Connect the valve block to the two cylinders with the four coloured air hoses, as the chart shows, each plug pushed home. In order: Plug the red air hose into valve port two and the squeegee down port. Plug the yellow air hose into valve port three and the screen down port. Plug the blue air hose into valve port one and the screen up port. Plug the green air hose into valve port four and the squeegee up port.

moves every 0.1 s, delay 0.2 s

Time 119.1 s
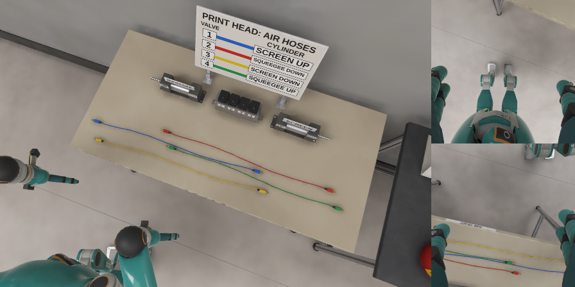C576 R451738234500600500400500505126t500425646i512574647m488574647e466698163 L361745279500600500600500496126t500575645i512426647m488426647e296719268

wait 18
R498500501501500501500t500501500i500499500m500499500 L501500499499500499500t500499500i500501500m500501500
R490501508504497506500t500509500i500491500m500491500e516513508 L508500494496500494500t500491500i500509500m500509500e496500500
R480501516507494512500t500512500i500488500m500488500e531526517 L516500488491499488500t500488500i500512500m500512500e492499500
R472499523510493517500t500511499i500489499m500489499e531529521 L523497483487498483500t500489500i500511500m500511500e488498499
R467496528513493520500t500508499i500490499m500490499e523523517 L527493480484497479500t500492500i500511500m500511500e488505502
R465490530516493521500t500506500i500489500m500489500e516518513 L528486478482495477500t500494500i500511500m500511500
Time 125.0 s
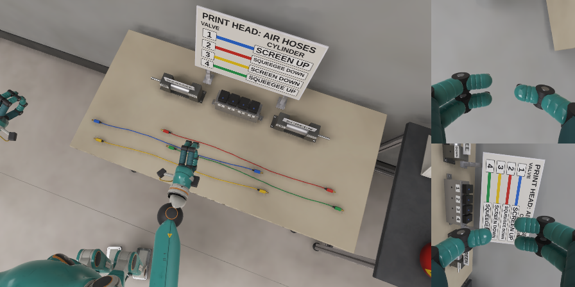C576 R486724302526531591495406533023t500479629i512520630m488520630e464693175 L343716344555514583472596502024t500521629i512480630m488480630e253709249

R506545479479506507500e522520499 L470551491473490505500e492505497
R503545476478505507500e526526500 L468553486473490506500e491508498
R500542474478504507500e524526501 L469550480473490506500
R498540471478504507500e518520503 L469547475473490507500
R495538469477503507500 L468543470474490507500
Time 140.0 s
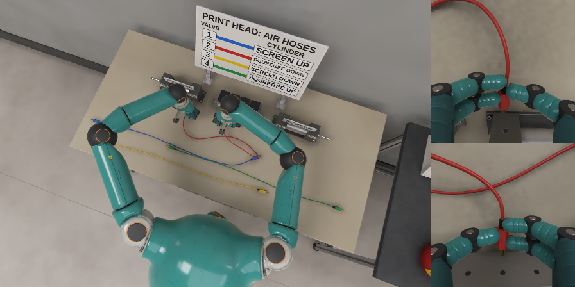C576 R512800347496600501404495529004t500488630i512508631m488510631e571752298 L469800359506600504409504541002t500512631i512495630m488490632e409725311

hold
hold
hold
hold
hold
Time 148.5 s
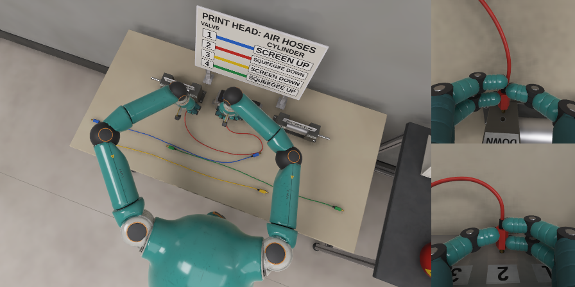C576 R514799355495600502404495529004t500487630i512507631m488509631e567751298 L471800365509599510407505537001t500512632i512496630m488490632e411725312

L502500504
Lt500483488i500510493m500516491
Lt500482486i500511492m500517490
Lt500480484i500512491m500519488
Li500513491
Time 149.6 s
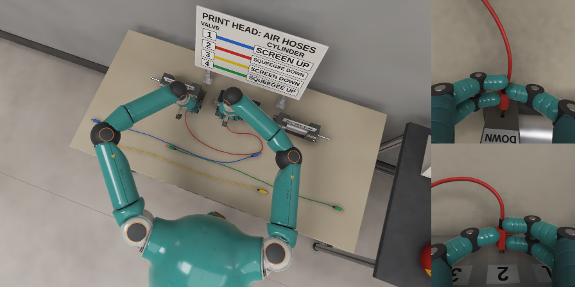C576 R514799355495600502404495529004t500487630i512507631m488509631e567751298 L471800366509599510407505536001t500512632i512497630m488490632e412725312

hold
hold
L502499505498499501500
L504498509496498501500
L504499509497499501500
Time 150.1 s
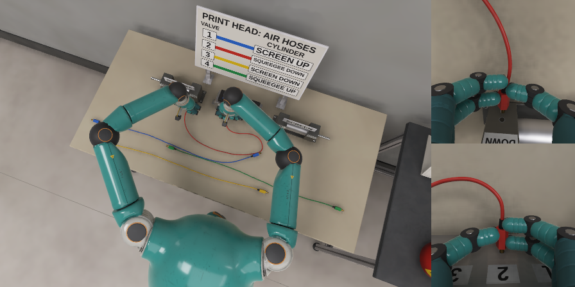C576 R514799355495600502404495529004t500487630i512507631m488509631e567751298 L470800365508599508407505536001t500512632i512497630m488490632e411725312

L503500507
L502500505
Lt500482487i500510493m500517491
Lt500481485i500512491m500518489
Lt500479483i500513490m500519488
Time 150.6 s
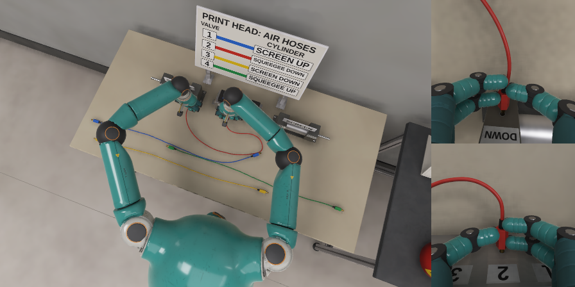C576 R514799355496600502404495529004t500487630i512507631m488509631e567751298 L472799367507600504406505534001t500512632i512497630m488490632e416726314

L501500504
L500500501
L498501497502500499500
L497501493502501499500
L497500492t500482486i500510493m500517490
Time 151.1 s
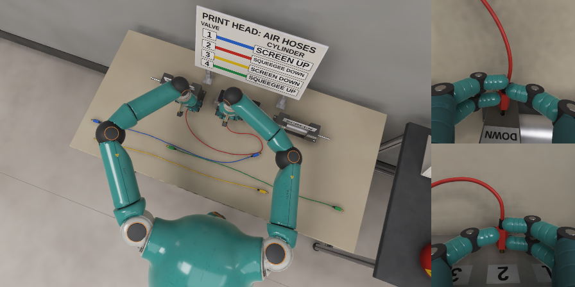C576 R514799355495600502404495529004t500487630i512507631m488509631e567751298 L472799367507600505406505534001t500512632i512497630m488490632e415726314

L498500495t500484488i500508494m500515491
hold
hold
hold
L501500505499500501500
L503500509498499501500
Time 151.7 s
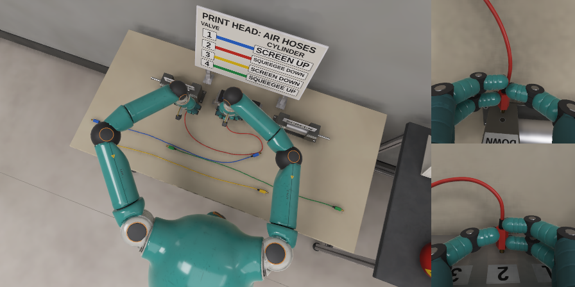C576 R514799355495600502404495529004t500487630i512507631m488509631e567751298 L471800364508599507406505535001t500512632i512497630m488490632e412725312

L504500510
L503500508499500500500e510500503
L502499505
L502499505t500482487i500510493m500517491
Lt500481485i500512492m500518489
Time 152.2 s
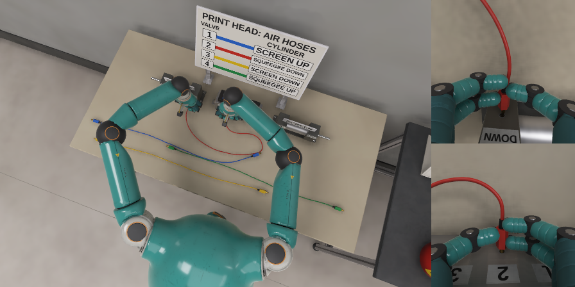C576 R514799355496600502404495529004t500487630i512507631m488509631e567751298 L471800367507600504406505534001t500512632i512497630m488490632e416726314

Lt500479484i500513491m500519488
hold
L501500503
L500500500
L499500498
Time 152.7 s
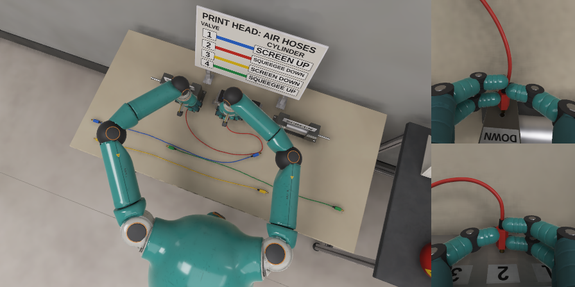C576 R514799355495600502404495529004t500487630i512507631m488509631e567751298 L472800367507600504406505534001t500511632i512497630m488490632e416726314

L498500495
L497500494t500482486i500510493m500517490
L497500495500501500500t500484488i500508494m500516491
L499500497
L500500499
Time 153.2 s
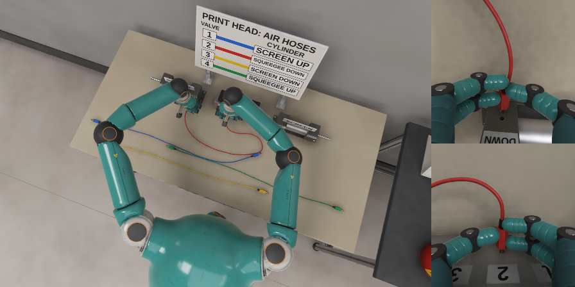C576 R514799355495600502404495529004t500487630i512507631m488509631e567751299 L471800365507600504406505534001t500511632i512497630m488490632e414725313

hold
hold
L500500501503500499500
L501501502507499497500
L501501502509499496500
L501501503508500497500
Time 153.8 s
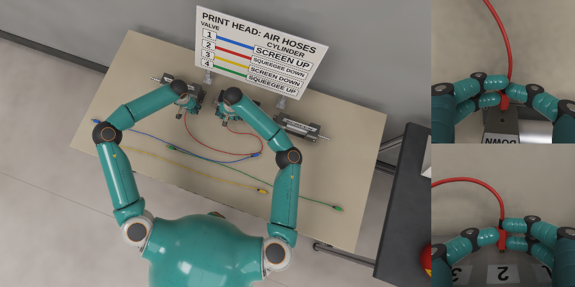C576 R514799355495600502404495529004t500487630i512507631m488509631e567751298 L471800365508600506406505535001t500512632i512497630m488490632e412725312

L503500506505500498500
L503500508
L502500506501500500500
hold
Lt500482486i500510493m500517490
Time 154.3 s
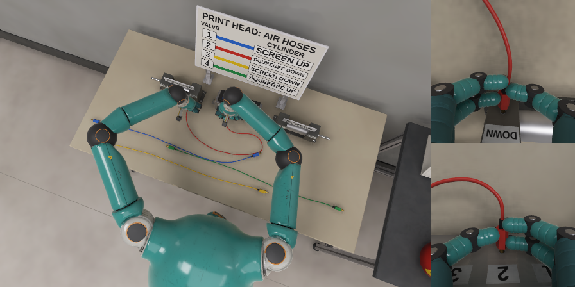C576 R514799355495600502404495529004t500487630i512507631m488509631e567751298 L472800368512598518406505535001t500512632i512497630m488490632e409725311

Lt500481485i500511492m500518489
Lt500479483i500513491m500520488
R501500503 L501500503
R501500505 L501500505
R501500506501500500500 L502500506i500512491
R502500506 L502501506
R502500507 L502500507
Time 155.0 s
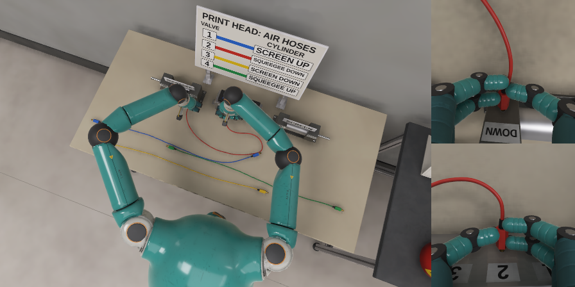C576 R514799355495600502404495529004t500487630i512507631m488509631e566751299 L472800369512598518406505535000t500511632i512498630m488490632e410725312

R503500509501500499500 L502500508
R503500510 L503500509500499500500
R503500509501499500500 L503500510
R502500508
hold
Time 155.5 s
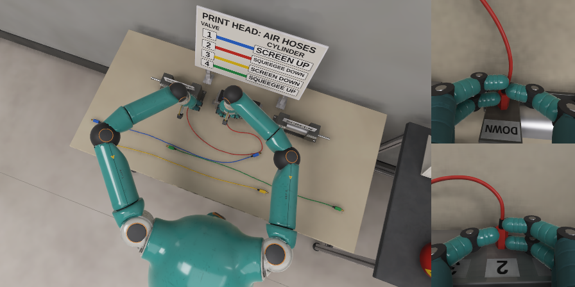C576 R515799357496600502404496529004t500487630i512507631m488509631e565751299 L473800370511598518406505534001t500511632i512498630m488490632e412726312

hold
R502500506 L501501506e502498500
R501500505 L501501504e502495499
R501500503 L500501503e500497499
R500500502 L500501501
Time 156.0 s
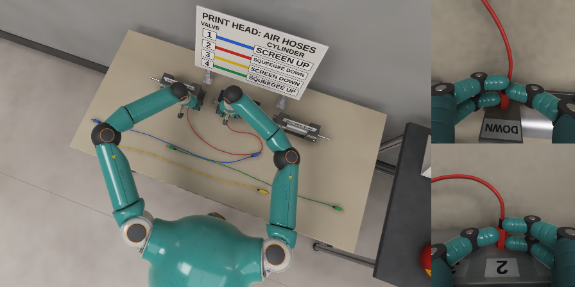C576 R515800357496600503404495528004t500487631i512507631m488509631e565751299 L473800370511598518406505534001t500511632i512498630m488490632e412726313

R499500500 L499501500
R499500499 L499501499
R499500499500500500500
Lt500480485i500511492m500519489
Lt500483487i500509494m500516491
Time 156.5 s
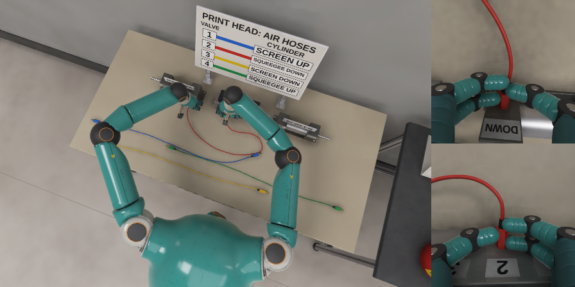C576 R515800357496600504404495528004t500487630i512507631m488509631e566751299 L473800370512598518406505534000t500511632i512498630m488490632e411724312

Lt500481486i500510493m500518490
Lt500481485m500518489
Rt500513490i500491493m500490493 Lt500487489i500504495m500512492
Rt500502496i500503497m500501497 Lt500499495i500492499m500500496
Rt500493500i500512499m500510499 Lt500508497i500484500m500491498
Rt500491501i500513500m500511500 Lt500510499i500484501m500490499
Rt500490502m500510501 Lt500510501m500490501
Rt500496500i500504501m500504501 L500499500t500504501i500495501m500496501
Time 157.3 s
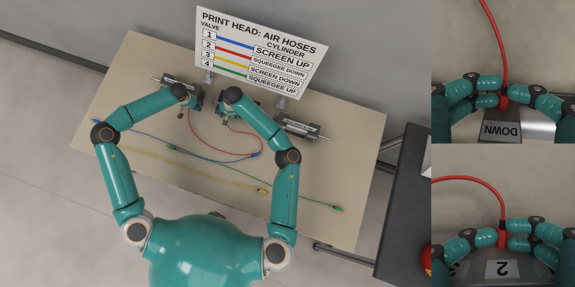C576 R515800356496600504404495528013t500484629i512514629m488514630e566751299 L473800370511598518406505534012t500515629i512487629m488486630e411725312

Rt500500499m500501500 Lt500501500m500499500
hold
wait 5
R500498499 L500499499
R500491497 L498492497
R500483494500501500500e505488499 L494483494499499500500
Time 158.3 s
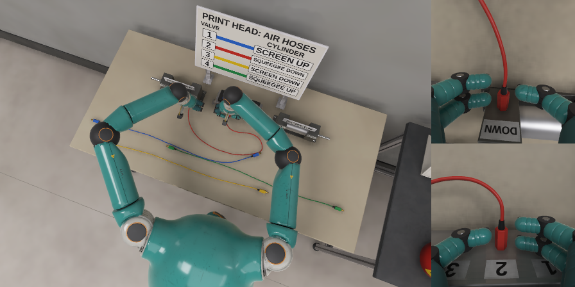C576 R514800356496600504404495528024t500479630i512520631m488520631e566751299 L472800370511598518406505534025t500522630i512480631m488480630e411724312

R501477486499504499500 L486477489497496501500
R503475476498508499500 L477475486494493503500
R506475467498512499500 L467474484491490505500
R508478461498515498500e525484491 L459476481489486505500e482488486
R511483456498519498500e529481488 L453481477491482504500e475488481
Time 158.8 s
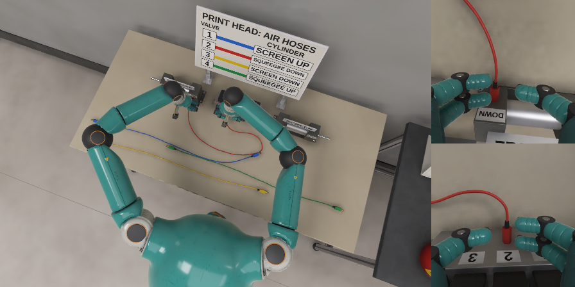C576 R515790350497600503406496535024t500479630i512520631m488520631e571746298 L466791365509599514404504528025t500522630i512480631m488480630e406720308

R512490454498523499500e530487487 L449488475493480503500e467493476
R512497460498522500500 L448495474495478502500e462500473
R511500469499518500500 L449500474498477501500e460504469
R508502478499513500500 L448503473499477501500e459508465
R506503483499511500500 L447503472499477500500e461512462
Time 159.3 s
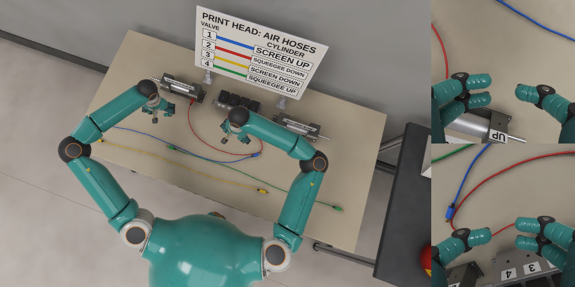C576 R521782327500600501424499566024t500479630i512520631m488520631e586739291 L440782352501600501400501494025t500522630i512480631m488480630e390716297

R508504477499514500500 L447503473500476500500
R512507468499520500500 L447505472500475500500
R514508463500523500500 L448505472500476500500
R515510461499524500500 L448506473499476501500
R515512460499526500500 L449508474499476501500
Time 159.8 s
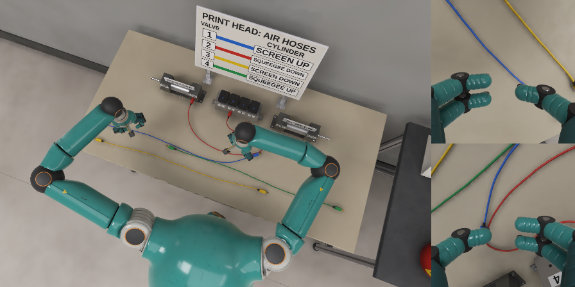C576 R526784314500600501447499585024t500479630i512520631m488520631e595739286 L411784336501600501414501450025t500522630i512480631m488480630e368724274

R515513461499526500500 L451509475500477500500
R513512466500522500500 L452509475500478500500
R510510472500518500500 L453509475499478500500e491521463
R508508479499514500500 L455509477499479500500e494520467
R506506485499510500500 L458509479500480501500
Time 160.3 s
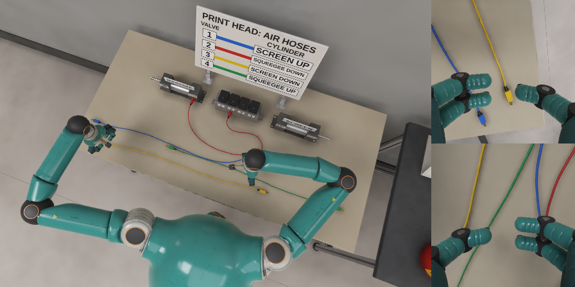C576 R534790293500600501490499600024t500479630i512520631m488520631e608740277 L383789321501600501444501417025t500522630i512480631m488480630e358737251

R504505489499507500500 L462508480500482501500
R504504490499506500500 L466507482499484500500e500501477
R503503492500506500500 L472506485499486500500e501497483
R502503494500504500500 L478505489500489501500
R501501497500502500500 L488502494500494501500
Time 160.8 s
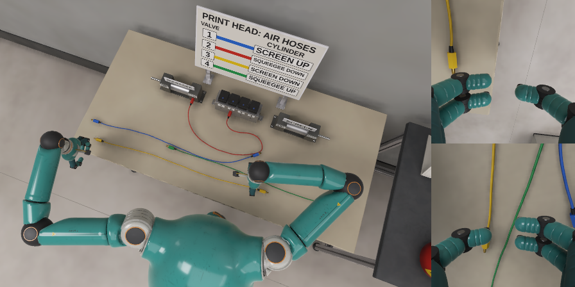C576 R538794284500600500510500600024t500479630i512520631m488520631e612740272 L361793309501600500478501402025t500522630i512480631m488480630e356743235

R501500499 L496500498
hold
R500500500
B500500499
B501501489
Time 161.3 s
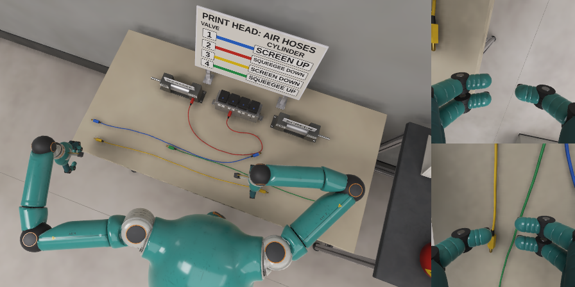C576 R538795282500600500514500599024t500479630i512520631m488520631e613740271 L355794306500600500488500401025t500522630i512480631m488480630e357743232

B503503472
B505504457
B506504451
B505504456
B503503470
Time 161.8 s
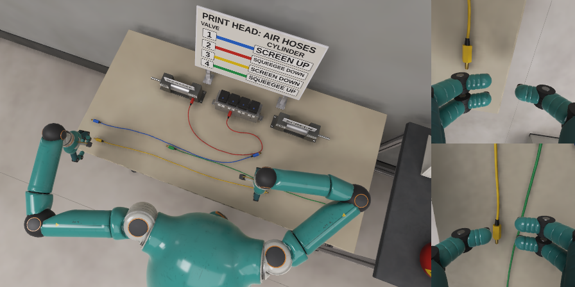C576 R544794279500600500523500597024t500479630i512520631m488520631e617740263 L364794320500600500479500402025t500522630i512480631m488480630e358743243

hold
hold
hold
hold
hold
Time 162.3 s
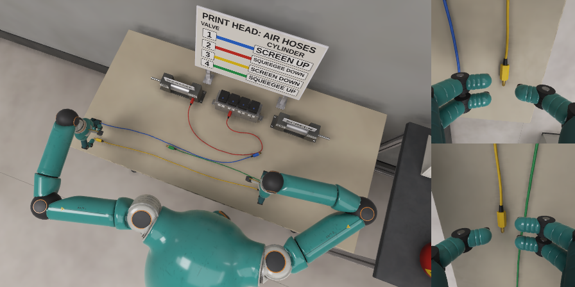C576 R549794276500600500530500595024t500479630i512520631m488520631e620740253 L372794330500600500472500404025t500522630i512480631m488480630e361743257

R500511499 L501513499
R501522497 L501525498500501500500
R501526497 L501527498
R500523499 L501523499
R500519499 L500519499
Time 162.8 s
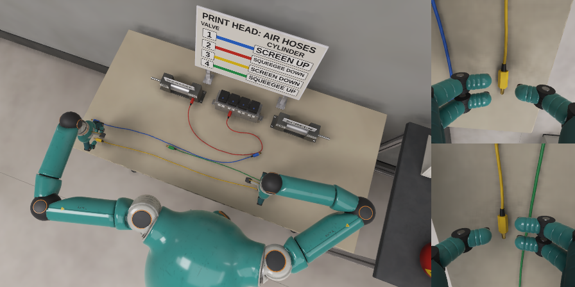C576 R549801275500600500530500595024t500479630i512520631m488520631e621743253 L372801329500600500471500404025t500522630i512480631m488480630e361743256

R500514500 L500514499
R500507500 L500507500
R500502500
L500500500
hold
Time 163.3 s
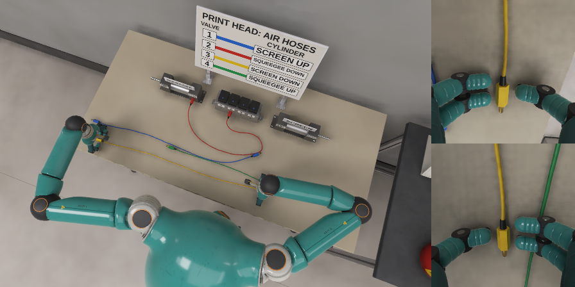C576 R549808275500600500530500595024t500479630i512520631m488520631e621748253 L372809329500600500471500404025t500522630i512480631m488480630e361743256

Rt500505500i500496500m500496500 Lt500495500i500504500m500504500
Ri500495500m500495500 Lt500494500i500505500m500505500
Rt500505500i500495500m500495500 Li500505500m500505500
Rt500503500i500495500m500495500 Lt500497500i500505500m500505500
Rt500503500i500495500m500495500 Lt500498500i500505500m500505500
Rt500503500i500495500m500495500 Lt500497500i500505500m500505500
Rt500499500i500495500m500499500 Lt500496500i500505500m500505500
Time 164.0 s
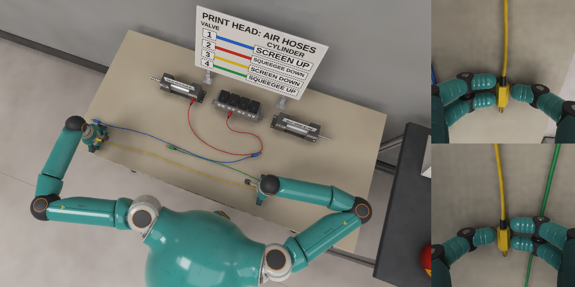C576 R549808275500600500530500595013t500484630i512515631m488515631e621748253 L372809329500600500471500404014t500516630i512485631m488485630e361743256

Ri500499500 Lt500501500i500505500m500499500
Rt500506496i500496497m500494497 Lt500498498i500502499m500503499
Rt500513492i500491494m500489494 Lt500497497i500502498m500503498
Rt500513492 Lt500496497m500504498
Rt500511494m500490495 Lt500496499
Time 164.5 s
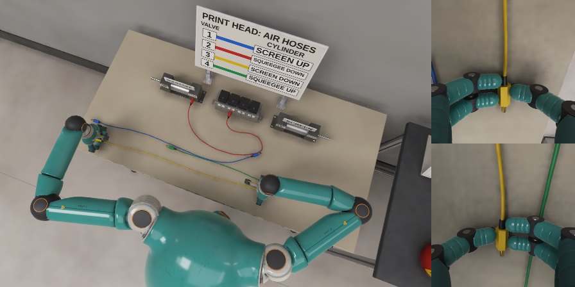C576 R549808275500600500530500595009t500485629i512510631m488512631e621748253 L372809329500600500471500404009t500515630i512491631m488488631e361743256

Ri500492496 Lm500503499
Rt500511493i500491495m500490495
Rt500512493m500489495 Lt500498499
Rt500513492i500490495
Rm500488494 Li500502499m500503499
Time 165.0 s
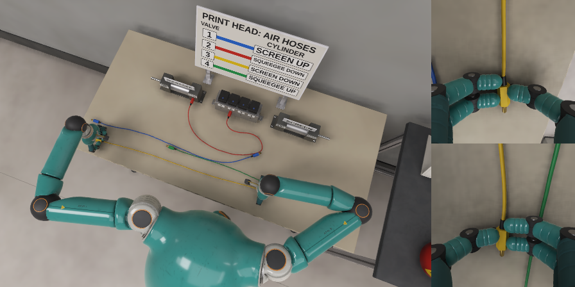C576 R549808275500600500530500595005t500488629i512509629m488510630e621748253 L372809329500600500471500404006t500513629i512491630m488490630e361743256

Rt500514491i500489494
Rm500487494
hold
R500500500t500515490i500488493m500486493 L500500500
R500496500 L500496500
R499490500t500517489i500487492m500485492 L501490500
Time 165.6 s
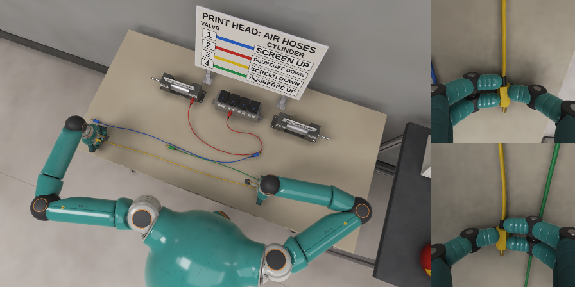C576 R549808275500600500530500595005t500488629i512509630m488510630e621748253 L372809329500600500471500404006t500513629i512491630m488490630e361743256

R497483501 L503483499
R494479502t500518488i500486492m500484491 L506478497t500496498i500503499m500504498
R492478503 L508478497
R492481503 L508481498
R495488502 L505489499t500494497i500504498m500505497
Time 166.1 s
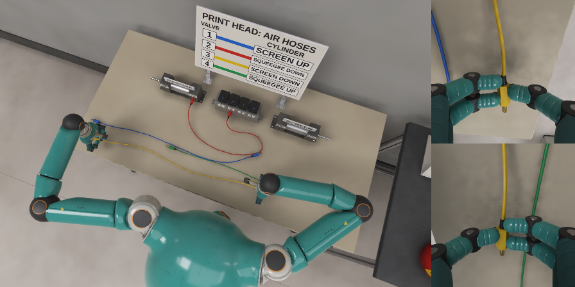C576 R547800276500600500530500595004t500488630i512509631m488510631e620744254 L374800328500600500471500404006t500513629i512491630m488490630e361742255

Rt500518487i500485491
hold
Lt500493497i500506498m500507497
R501500500500499500500 L502499501500501500500
R503500503500497500500 L513498504499505500500t500492496i500507497e501500510
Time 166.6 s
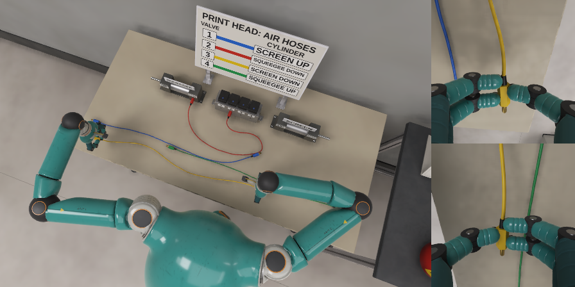C576 R545796276500600500530500595004t500488630i512508631m488510631e618742257 L376797328500600500471500404005t500513629i512491630m488490630e361741255

R505499506500495500500 L527496508499510501500t500491495i500507496m500509496e502497518
R507497508500494500500 L538495511499514502500e504493526
R509496509500493500500 L546494513499517503500t500490494i500508495m500509495e506489531
R510497510500491500500 L552493515499519503500e511485540
R511497511500490499500 L556492516498520503500t500489493i500509495m500510494e515483545
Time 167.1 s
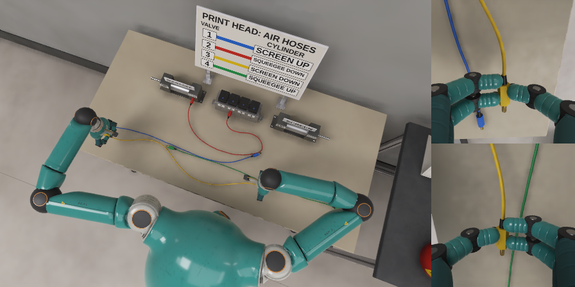C576 R548795279500600500522500598004t500488630i512508631m488510631e619742255 L389795332497600499455498411005t500513630i512491631m488490631e362740262

R511496511500490499500 L558492517498521503500
R512496512500489500500 L556493516498521503500
R518494518500484500500 L551494514499519502500t500487492i500510494m500511493
R524492524500478500500 L547494512499517502500
R527491526500475500500 L546495510499516502500i500511493m500512492
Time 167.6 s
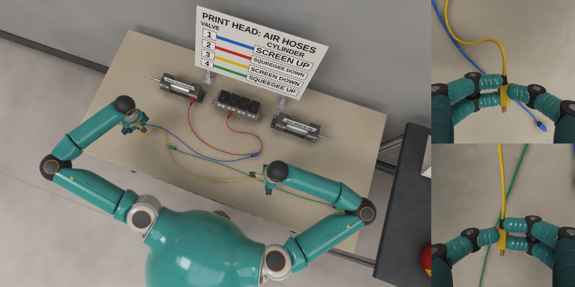C576 R554793286500600500501500600004t500488630i512508631m488510631e621741252 L419791341490599498425491435005t500513630i512492631m488490631e372730287

R528492526501474500500 L547496508499517502500
R528494525501474499500e503498494 L549497506499517502500t500486491m500513492e537485531
R528496523500473499500e502499496 L551498505499517502500
R528497520500473500500e502501496 L554499503499518503500t500485490i500512492m500514491
R528499518500474500500e503503495 L557501500498518503500
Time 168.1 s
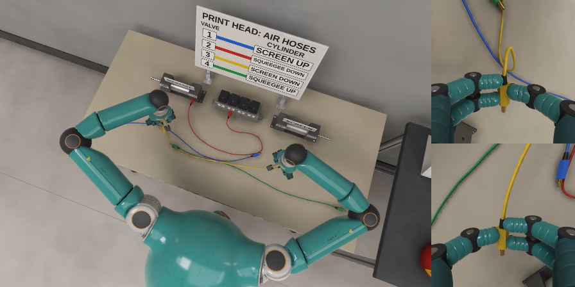C576 R569789300501600501455499589004t500488630i512508631m488510631e623742248 L446788346485599500408486463005t500512630i512492631m488490631e389722306

R527501515501476499500e502502496 L559502497498518502500t500484489i500513491
R524502511501478499500e503502494 L560503494499518502500
R517504506500483500500e502502496 L559505492499518502500i500514491m500515490
R512503504500489500500 L559505491499518502500t500483488
R509502503501492499500 L558505491499517502500i500515490m500516489
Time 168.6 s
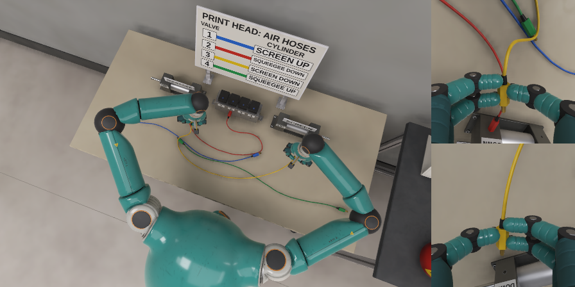C576 R584789308501600501420500561004t500488630i512508631m488510631e624743246 L478789345480598503402480497004t500512630i512492631m488490631e417717321

R508502502501492499500 L557504491499517502500
R507502501500493500500 L554505491499516502500e555505501
R508503502500493500500 L550505492499515502500e551505497
R513506506500488500500 L541505496499512501500e541507496
R518509510500485500500 L530507500500509501500
